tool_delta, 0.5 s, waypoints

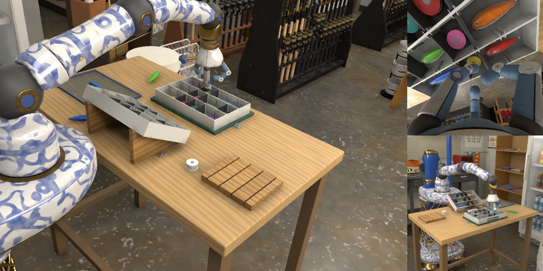R 57 594 1260, 6 99 9, 24 -10 96, 9, tips 0 0 147, 16 10 108, -16 9 109. Base. Camera 647, 3 53 85, 100 -6 0

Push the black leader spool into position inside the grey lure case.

R497499474500500500501t500500499i500500500m500500500 B500500500
